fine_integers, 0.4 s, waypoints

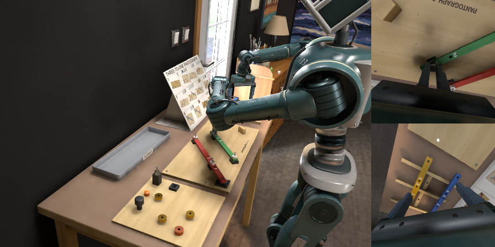R 389 -399 104, 1 0 -100, 76 65 0, 110. L 422 -110 51, 0 -1 -100, 1 100 -1, 16. Base. Camera 102 1058 642, 33 -84 -43, -92 -39 4
38909,-39905,10379,13202,28432,31,11000,42243,-10993,5135,-89,-31411,175,1589,0,0,0

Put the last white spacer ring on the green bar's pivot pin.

38907,-39914,10375,13203,28432,31,11000,42123,-11280,5084,-93,-31408,151,31,-5,3,0
